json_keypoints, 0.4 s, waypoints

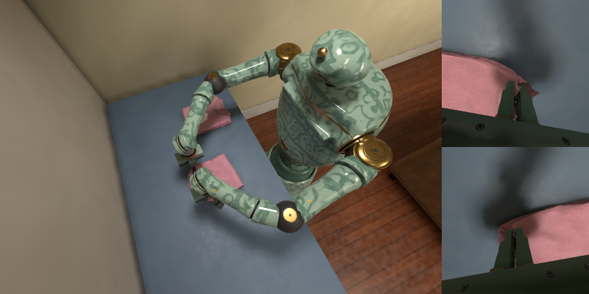R 596 -77 90, 1 0 -100, -100 -6 -1, 5. L 583 89 88, 0 1 -100, 100 7 0, 6. Base. Camera 600 319 971, -16 -43 -89, -92 38 -2
{"right": {"points": [595.8, -76.7, 210.5, 608.8, -76.2, 90.5, 584.1, -77.6, 90.4]}, "left": {"points": [583.6, 87.7, 207.8, 596.3, 90.0, 87.7, 570.4, 88.2, 87.8]}, "base": [0.0, 0.0, 0.000]}

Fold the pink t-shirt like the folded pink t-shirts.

{"right": {"points": [583.8, -77.6, 226.1, 599.6, -76.7, 106.4, 573.5, -78.2, 105.8]}, "left": {"points": [573.0, 86.9, 224.0, 587.4, 89.8, 104.1, 560.5, 87.9, 103.9]}, "base": [-0.1, 0.0, 0.000]}
